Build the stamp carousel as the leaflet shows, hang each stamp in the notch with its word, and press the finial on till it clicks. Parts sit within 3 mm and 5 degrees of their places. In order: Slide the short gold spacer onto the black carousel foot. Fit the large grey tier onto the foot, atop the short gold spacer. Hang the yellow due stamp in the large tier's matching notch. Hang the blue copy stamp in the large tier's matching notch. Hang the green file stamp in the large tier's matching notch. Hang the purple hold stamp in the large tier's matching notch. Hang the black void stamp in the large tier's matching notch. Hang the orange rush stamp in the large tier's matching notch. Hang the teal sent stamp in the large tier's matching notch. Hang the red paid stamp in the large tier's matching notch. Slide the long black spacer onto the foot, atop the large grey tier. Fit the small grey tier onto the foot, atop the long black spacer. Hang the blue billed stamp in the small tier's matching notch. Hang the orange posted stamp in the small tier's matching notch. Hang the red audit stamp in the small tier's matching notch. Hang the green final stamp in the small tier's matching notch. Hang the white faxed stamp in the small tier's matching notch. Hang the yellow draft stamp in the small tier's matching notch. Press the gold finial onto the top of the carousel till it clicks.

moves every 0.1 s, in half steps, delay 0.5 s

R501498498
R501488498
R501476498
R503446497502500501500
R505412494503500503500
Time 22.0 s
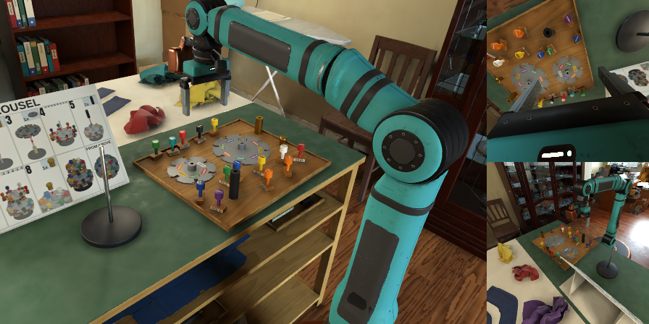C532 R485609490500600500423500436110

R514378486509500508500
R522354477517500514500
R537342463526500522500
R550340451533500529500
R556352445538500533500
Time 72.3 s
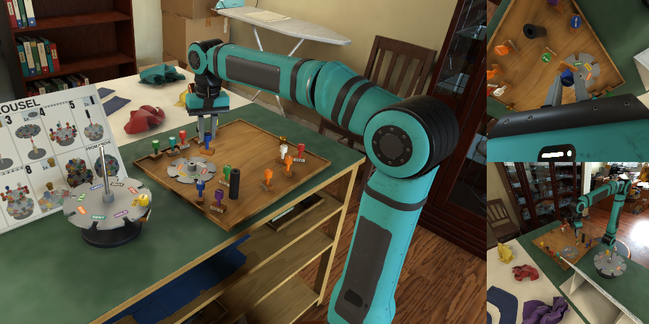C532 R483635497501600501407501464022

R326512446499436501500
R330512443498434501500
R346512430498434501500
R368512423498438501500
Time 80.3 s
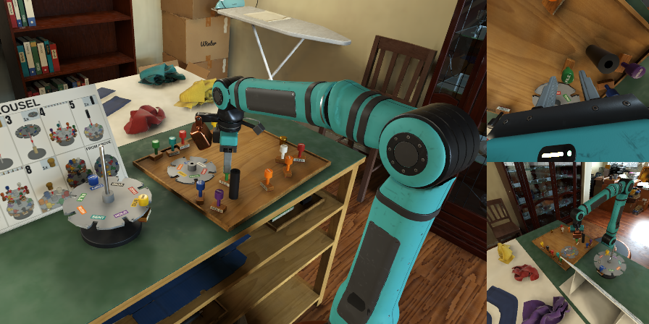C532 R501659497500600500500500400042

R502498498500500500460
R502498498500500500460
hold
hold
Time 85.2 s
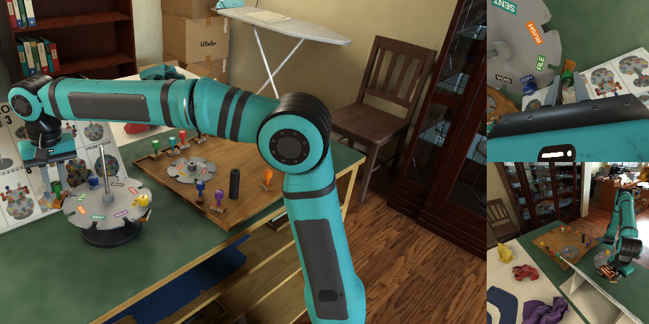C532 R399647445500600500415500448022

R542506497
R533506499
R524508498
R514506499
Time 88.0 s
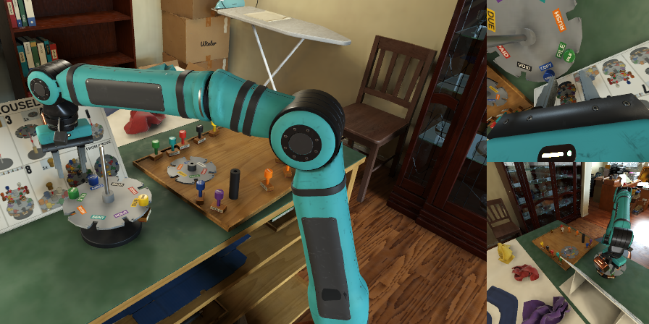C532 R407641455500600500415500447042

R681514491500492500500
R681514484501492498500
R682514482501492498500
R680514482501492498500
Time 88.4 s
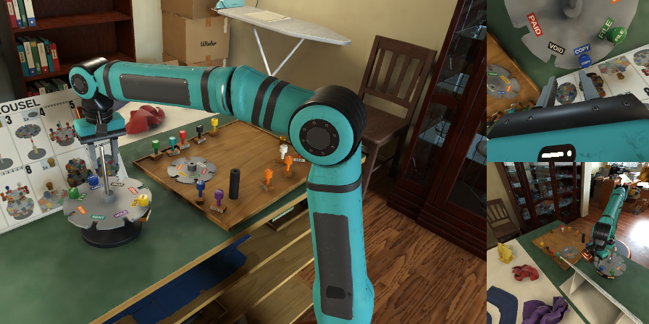C532 R425644470500600500418500443042

R677514482500492500500
R667514483500492500500
R653512484501492498500
R621510487
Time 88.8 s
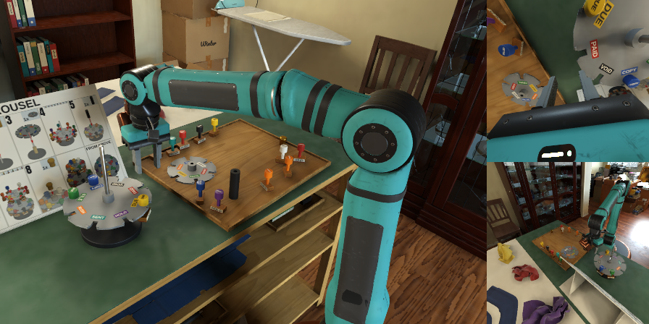C532 R453646469499600500421499439042

R586506489500496497500
R548502494
hold
hold
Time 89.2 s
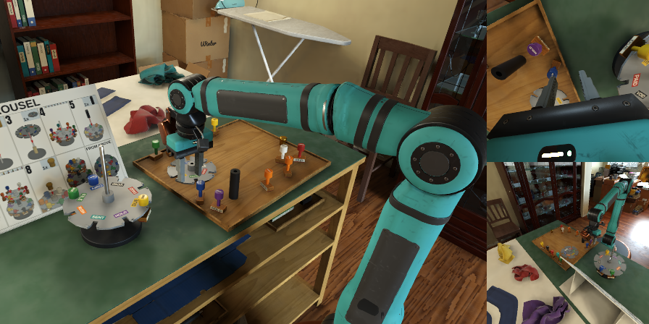C532 R480649467499600500423499436042

hold
hold
R501498499
hold
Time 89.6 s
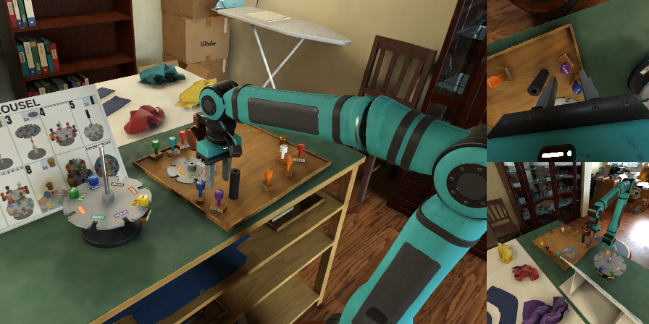C532 R496650465499600500425500433042

R501500499
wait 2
R500508497
R500518497
R500536497
R500546500
R501548499
R501540499
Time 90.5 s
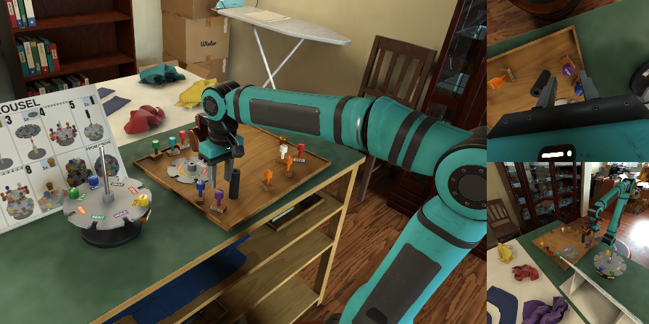C532 R497651465500600500425500433042

R501526499
R501514499
hold
hold
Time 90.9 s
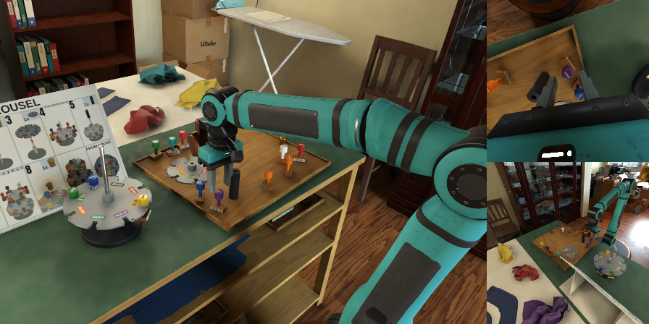C532 R497655465500600500425500433042

hold
R501498499501500501460
R501498499501500501460
R501498499500500500460
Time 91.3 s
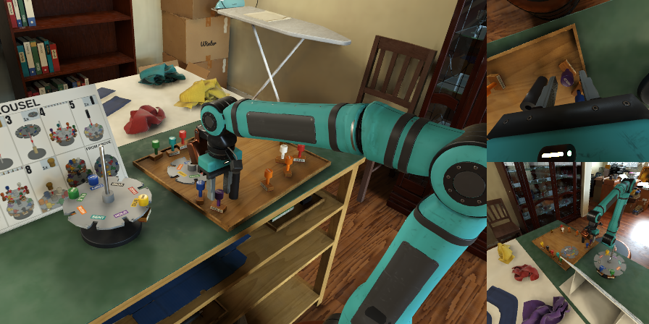C532 R497661465500600500425500433042

R501498499500500500477
hold
hold
hold
hold
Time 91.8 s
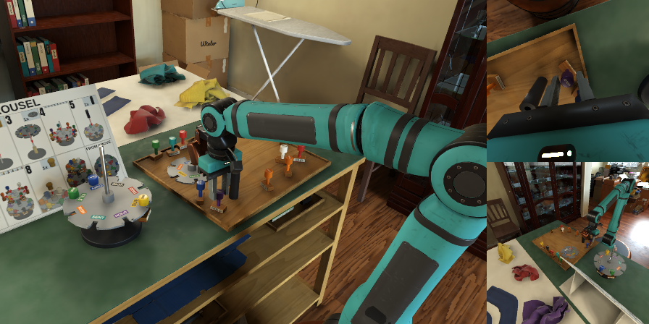C532 R497661465500600500425500433023

R500482500
R498466496500496500500
R483452483500486500500
R464450462500472500500
R432458432500450500500
R404468404500432500500
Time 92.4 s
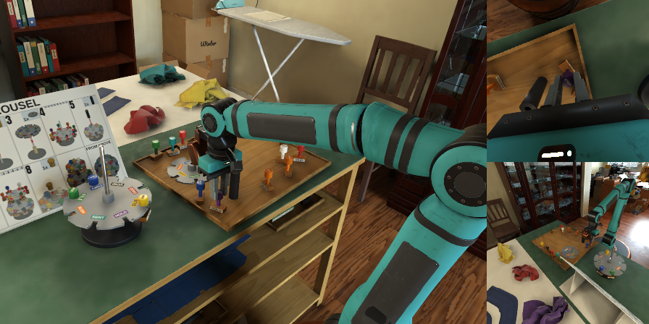C532 R497661465500600500425500433022

R384476383500418500500
R373480375498410501500
R370480371498406501500
R371482369496406502500
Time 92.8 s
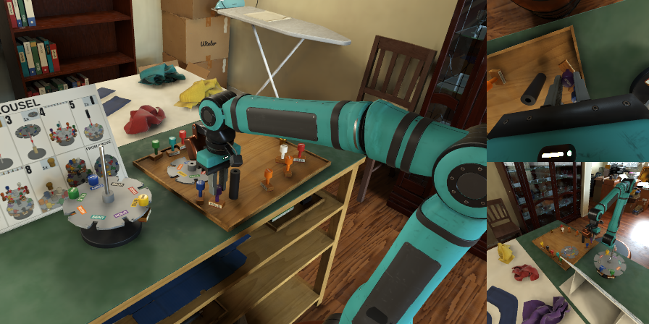C532 R495655463500600500429500429022

R376482376498410501500
R386484384498418500500
R409486409498436502500
R436490435498454502500
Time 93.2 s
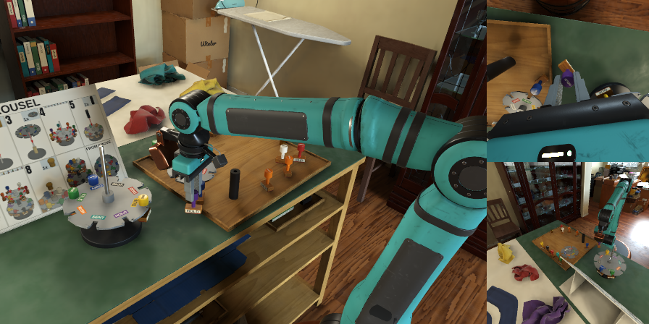C532 R479651448501600501462501407022

R465492462498474502500
hold
hold
hold
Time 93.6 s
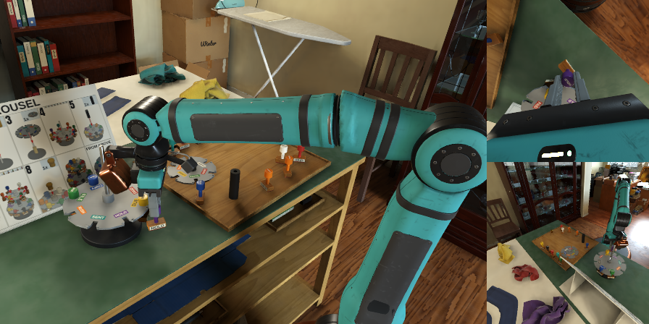C532 R459648428501600501510501401022

hold
hold
hold
hold
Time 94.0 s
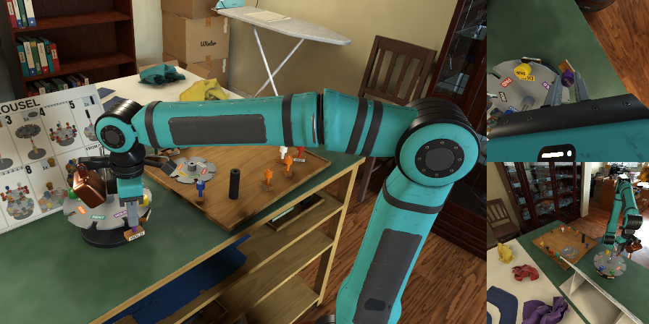C532 R451648420500600500530500405022

R504498501
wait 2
R498500508
R491504514
R482508524
R478510529
R476508530
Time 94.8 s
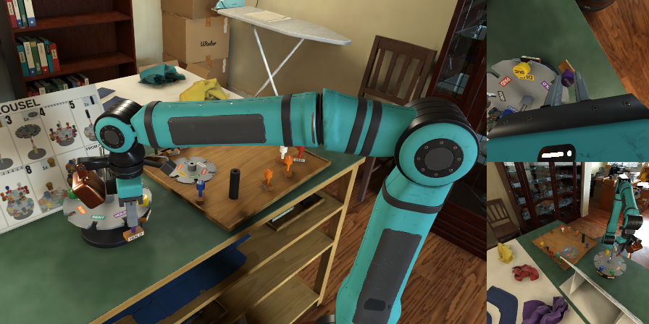C532 R450648420500600500531500405022

R478506529
R482508524
R489508515
R495508509
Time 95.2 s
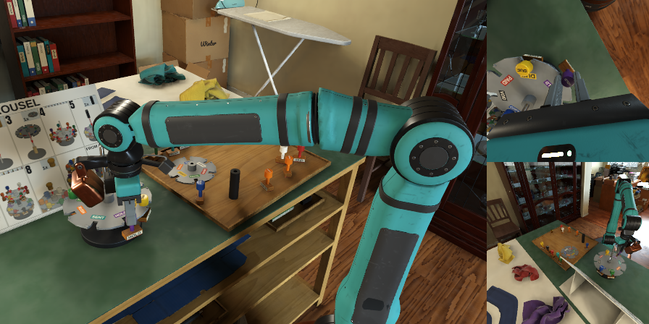C532 R449648422500600500531500405022

hold
hold
hold
R503498499500498500520
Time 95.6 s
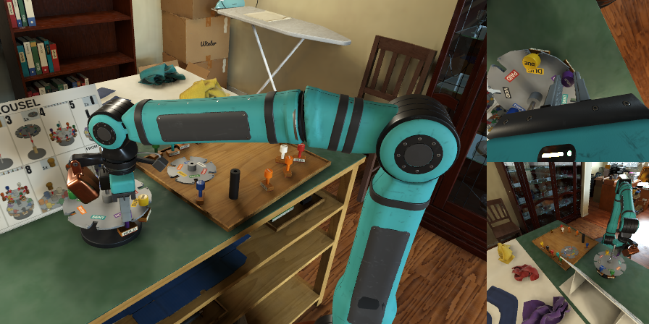C532 R445650427500600500530500405022

hold
hold
hold
hold
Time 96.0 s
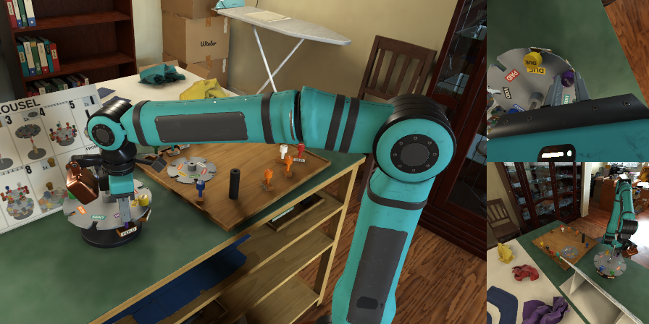C532 R444651427500600500531500405022

hold
R502484501
R506470500
R523462499500502500500
R547464499
R582476506500504500500
R608488522499504502500
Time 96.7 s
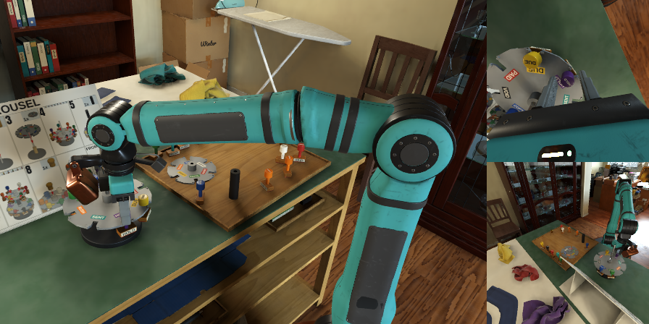C532 R444651427500600500531500405042

R616498556500506500500
R604504591500508500500
R572506627
R546506649500506500500
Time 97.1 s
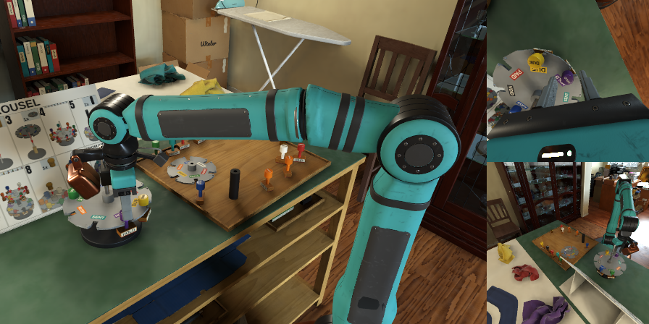C532 R447647427500600500531500405042

R527504663500506500500
R518504669502506499500
R514504671502506499500
R512504672502506499500
